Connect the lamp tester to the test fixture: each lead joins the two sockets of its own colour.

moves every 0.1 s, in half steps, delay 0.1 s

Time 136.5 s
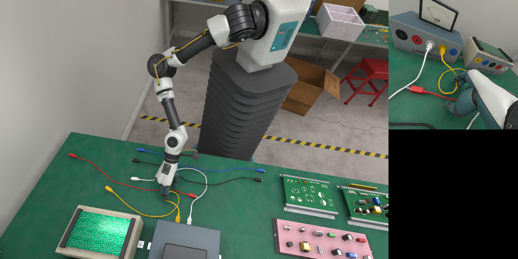C552 R490711335517597485452495412043t515525624i521597626m506570626r490540566l478539559e475626431

R506460499
R510454498
R516452497
R518456497
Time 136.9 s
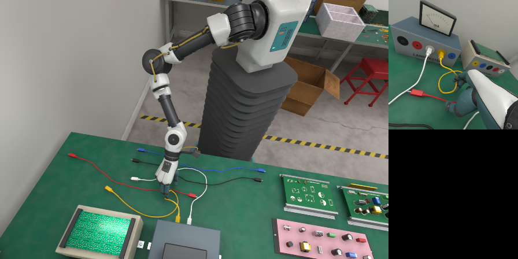C552 R491704335517597485452495413043t515525624i521597626m506569625r490540566l478539559e468615427

R516472499
hold
hold
hold
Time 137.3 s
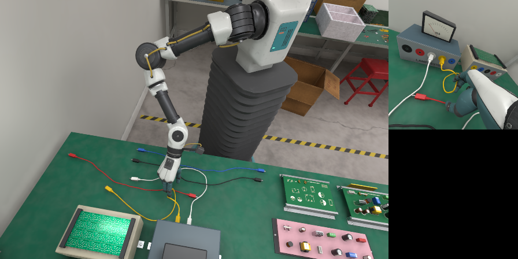C552 R493700334517597485452495413043t515525624i521598626m506569625r490540566l478539559e466611424

R496516499
R494534499
R492546501
R494544501
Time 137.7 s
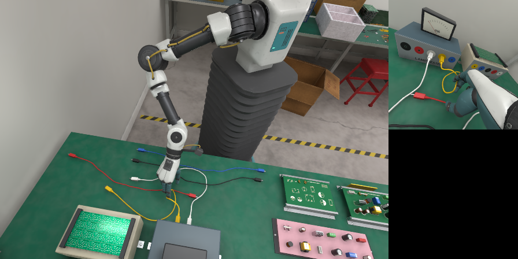C552 R492704334517597485452495413043t515525624i521598626m506568625r490540566l478539559e471620429

R496528501
hold
hold
hold
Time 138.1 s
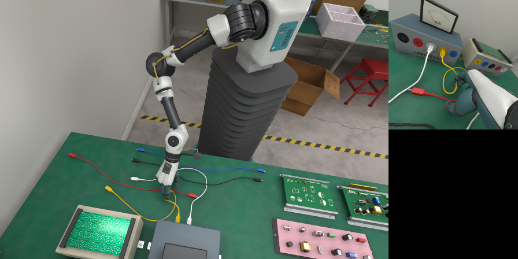C552 R491709335517597485452495412043t515525624i521598626m506568625r490540566l478539559e474624431

Ri500504499m498487499
Rm499480490
Ri500504499m499481490
Ri500503499m500482488
Rm500484487
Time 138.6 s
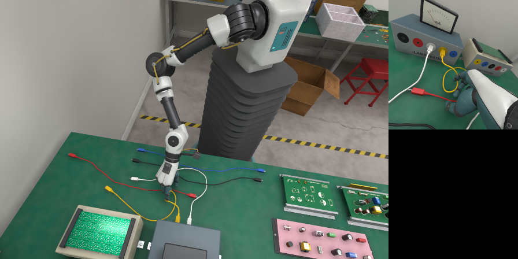C552 R491709335517597485452495412035t515525624i521601625m505549616r490540566l478539559e474624431

Ri500502500m500485486
Ri500501500m501488486
Ri500502500m501494489
Ri500502499m501497491
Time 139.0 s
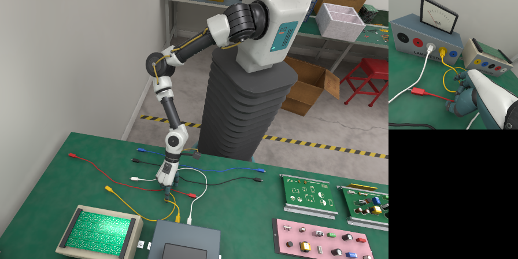C552 R491709335517597485452495412027t515526624i521603625m505532600r490540566l478539559e474624431

Rm500499492
Rm500500493
Rm500501493
Rm500501493
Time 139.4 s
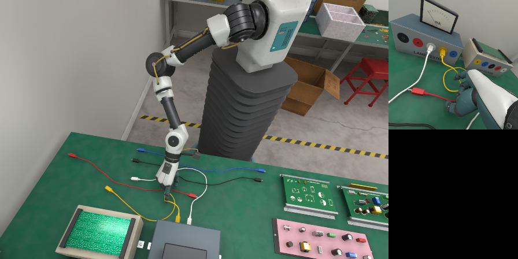C552 R491709335517597485452495412027t515525624i521605624m506530590r490540566l478539559e474624431

R504492499m500502494
R506478499m500502494
R510462498m500502494
R518452497
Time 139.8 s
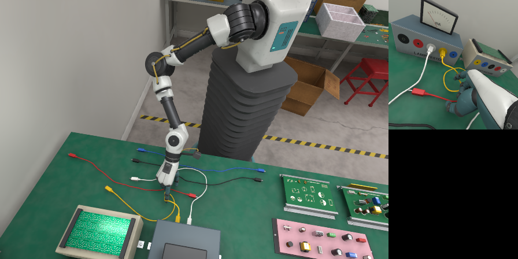C552 R491707335517597485452495413028t515525624i521605624m506533581r490540566l478539559e471620429

R526450497
R530454496
R524466498
hold
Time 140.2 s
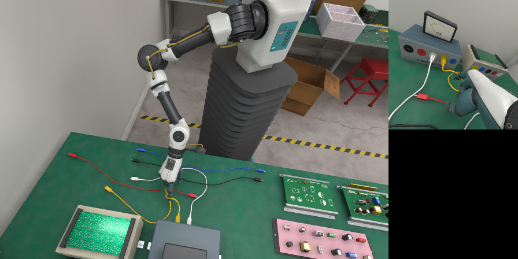C552 R495698334517597485452495413029t515525624i521605624m506533578r490540566l478539559e467611424

hold
hold
hold
R515498495500494500500t500499500i503486501m499513530
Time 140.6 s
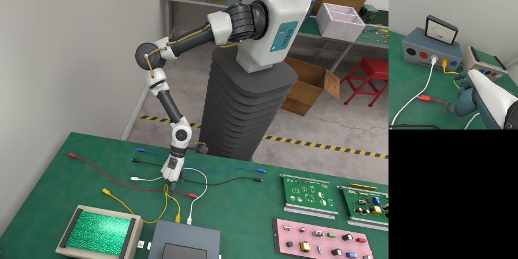C552 R496698334517597485452495413029t515525624i521605624m506533578r490540566l478539559e466610423

R527500491500486500500i503484501m501535547
R541510488500478500500i502486501
R548520487500474500500i500487500
R544526488500478500500t500499500i500487500
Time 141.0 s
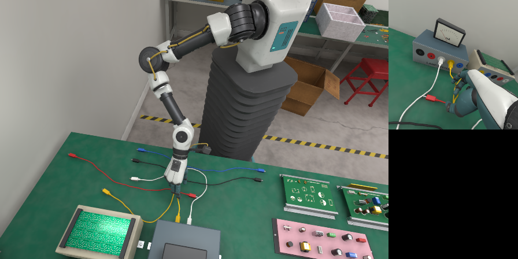C552 R502700332519597487463495407038t515525624i524588625m506567625r490540566l478539559e471620427

R535522489500484500500t500495500i500488500
R517512495500490500500i500488500
R508504499t500503499i500499500m500498499
Rt501522495i499493499m499490497r500501498l501500499
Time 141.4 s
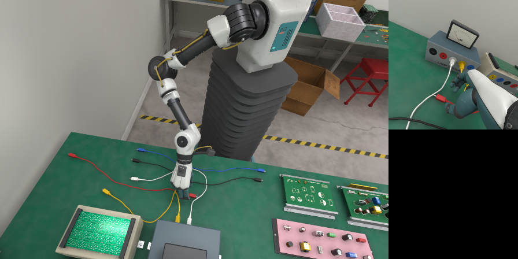C552 R507703330520597489471495405035t515521624i524573625m507568625r490540566l478539559e476627429

Rt500504500i500495500m499500500r500500501l501500500
Ri500496500m500503501r500500501
R506506499t499493502m500505501l500500501
R512520498500498502500t500496501i500499500m500503500
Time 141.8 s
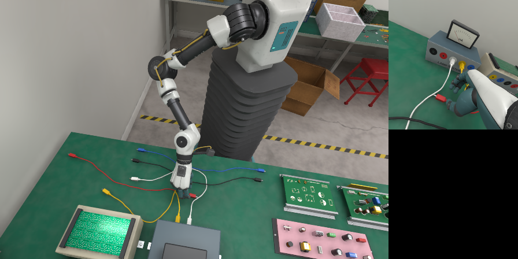C552 R507703331520597489471495405027t515527624i523570625m506568625r490540566l479539559e476628429

R516536497500496502500m500501500
R516542497500494500500
R512540498
R508528499
